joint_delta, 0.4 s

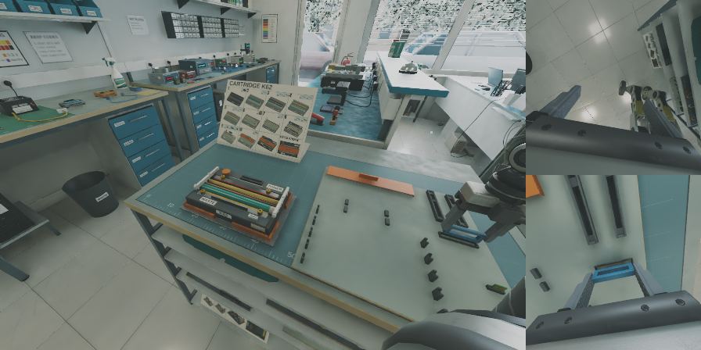R joints 80 123 -93 102 93 -78 29, 162 -606 49, 0 0 -100, -77 -64 0, 69. L joints 2 112 10 113 115 -92 25, 334 390 221, 0 0 -100, 0 -100 0, 110. Torso joints 421. Base. Head -25 37. Camera 119 -37 429, 72 -34 -60, -42 -91 0

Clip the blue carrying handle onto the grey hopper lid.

R504465601563511403604490 L499500500500500501500500 B500500500
